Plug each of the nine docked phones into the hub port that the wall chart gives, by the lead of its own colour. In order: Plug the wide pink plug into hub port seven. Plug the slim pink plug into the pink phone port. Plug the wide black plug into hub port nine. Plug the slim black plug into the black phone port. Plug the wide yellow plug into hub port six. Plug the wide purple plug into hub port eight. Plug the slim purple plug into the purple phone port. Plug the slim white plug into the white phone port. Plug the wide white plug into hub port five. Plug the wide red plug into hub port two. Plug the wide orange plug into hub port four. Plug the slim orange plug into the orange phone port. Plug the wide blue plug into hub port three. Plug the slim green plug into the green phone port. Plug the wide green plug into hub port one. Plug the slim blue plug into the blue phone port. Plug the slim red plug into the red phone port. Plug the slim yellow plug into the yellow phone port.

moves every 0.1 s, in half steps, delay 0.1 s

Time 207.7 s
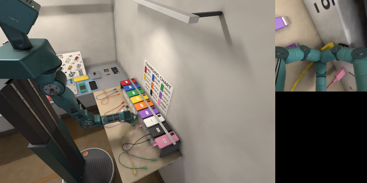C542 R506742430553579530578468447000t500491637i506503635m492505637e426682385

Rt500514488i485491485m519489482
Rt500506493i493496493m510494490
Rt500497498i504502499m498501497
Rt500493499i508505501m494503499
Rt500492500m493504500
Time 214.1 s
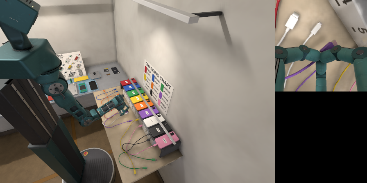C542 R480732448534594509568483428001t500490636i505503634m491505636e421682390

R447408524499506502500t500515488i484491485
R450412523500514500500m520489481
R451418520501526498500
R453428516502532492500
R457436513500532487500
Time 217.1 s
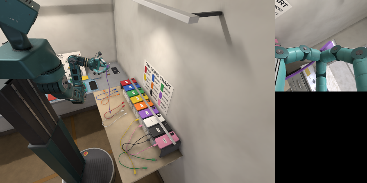C542 R458613441586491449452450428000t500491637i505503635m492505637e402668428

R542452508500508500500
R543466511
R542478515502500501500
R541490517505498504500
R538498518504498506500
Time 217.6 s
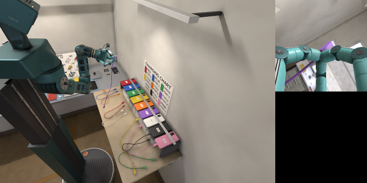C542 R470601443581492442446450432000t500491637i505503635m492505637e411658440

R535506514506500507500
R532512508505500509500
R527520504505498509500
R523528497506498507500
R517538492505500504500
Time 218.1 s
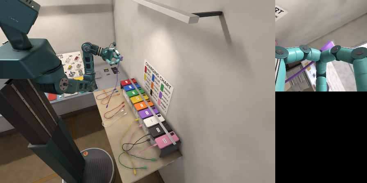C542 R480605447582502442451450429000t500491637i505503635m492505637e419656441

R513544491503500503500
R508548488
R505548485502502501500
R499550482502508501500
R498552481503514503500
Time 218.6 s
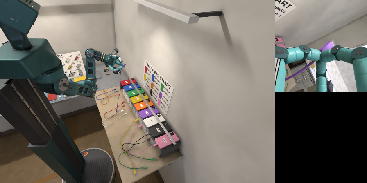C542 R483616444581504442451450428000t500491637i505503635m492505637e420662434

R495552482504518506500
R494550484507522510500
R495542487507520508500
R494532489506514507500
R493522490505508504500
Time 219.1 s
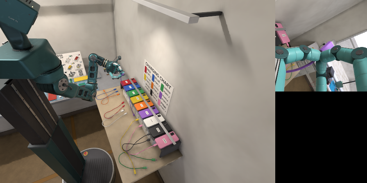C542 R481629439570511429442450435000t500491637i505503635m492505637e420666429

R494514493
R495508496
R496506498
R497504501
hold
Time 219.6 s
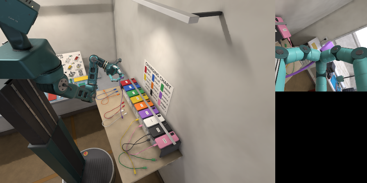C542 R480633437567514427441451436000t500491637i505503635m492505637e419668428

R500500500
hold
hold
hold
hold
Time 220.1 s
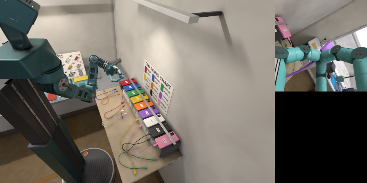C542 R480634437567514427441451436000t500491637i505503635m492505637e419668428

hold
R501502498
R501512487
R504524473501498503500
R505542456503496503500
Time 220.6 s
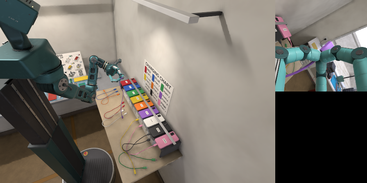C542 R480635437567514427441451436000t500491637i505503635m492505637e419669426

R507558442505496504500
R508570435507498508500
R508578440512498512500
R506584452517500516500
R505584465521500521500
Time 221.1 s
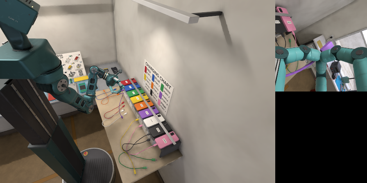C542 R482653421568525431447451431000t500491637i505503635m492505637e416680405

R505574480526500525500t500513490i487492488
R503564493528500526500t500514489i485492486m518489483
R501558498525500527500t500516487i484491484m520489481
R501556498525500527500t500513491i487493489m516491486
R501554498528500526500t500512491i488493489
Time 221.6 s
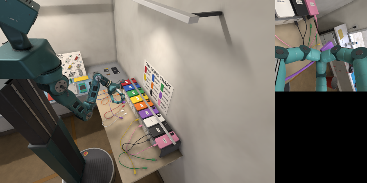C542 R482672417560552439456457421000t500491637i505503635m492505637e417681398

R501554498528498526500t500513490i487492488m517490485
R498554499525498527500i488493489m516491486
R496554498525496527500t500512491
R495556496526492525500
R496556494524486524500t500513490i487492488m517490485
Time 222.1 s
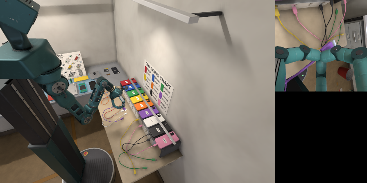C542 R481687417544578455467468411000t500491637i505503635m492505637e418682392

R497554492519480522500t500512491i488493489m516491486
R497550492515474520500
R499548493512470517500
R502544492509468513500t500513490i487492488m517490485
R505540489507466510500t500512491i488493489m516491486
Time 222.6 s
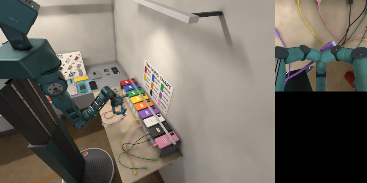C542 R480702416534591477491479403000t500491637i505503635m492505637e414684383

R508538488504464506500
R513538486503464503500
R516540483501464503500t500513490i487492488m517490485
R521542479499466502500t500512491i488493489m516491486
R530544474499466502500
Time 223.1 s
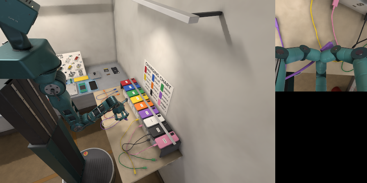C542 R483713413534594492524483405000t500491637i505503635m492505637e412684381

R542546466500466500500
R552550458499466497500
R560552455501468494500t500513490i487492488m517490485
R564554452501470489500t500514489i485491486m518489483
R560550455500472485500t500516487i483490484m520488481
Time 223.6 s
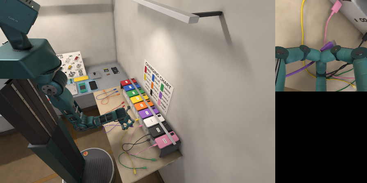C542 R495726404536593503552482417000t500491637i505503635m492505637e419683380

R554544463502472481500i483490483m521488480
R547538473505472480500
R540532481504472482500
R538526493504478486500
R537524506502484492500
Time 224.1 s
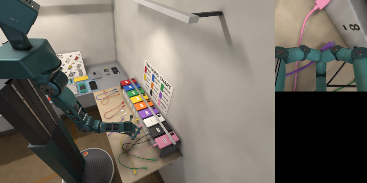C542 R509738395548586517569475432000t500491637i505503635m492505637e428681377

R532516512500490496500
R525508513
R514502508500498500500t500515488i484491485m519489482
Rt500512491i487493489m516491487
hold
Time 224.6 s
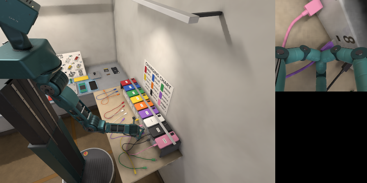C542 R517742397550584522574473438000t500491637i505503636m492505637e436679377

R500500500m516491486
hold
hold
R502502501499498493500
R503504499500494487500
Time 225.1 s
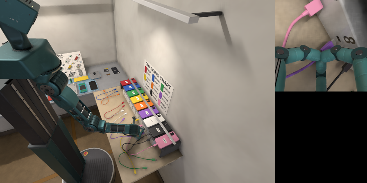C542 R517742397549584522574473438000t500491637i505503636m492505638e436679377

R501504498499492482500
R501502498499494482500
R504502502
R507502503
R513500506
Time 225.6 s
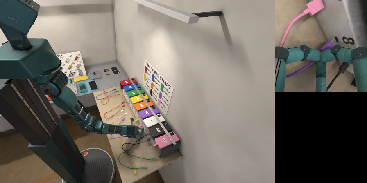C542 R518743397559577524573463442000t500491637i505503636m492505638e432680377

R515500507
R514500508
R518498508t500514489i485491487m518490484
R521498507t500515488i484491485m519489482
R523498508t500517486i482490482m521488479
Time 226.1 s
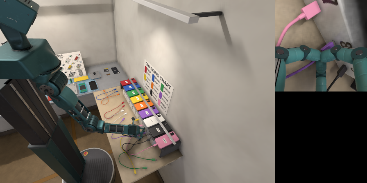C542 R520743399558578524573464442000t500491637i505503636m492505638e435679377

R521498507
hold
R510496502
R504498500
R503500499
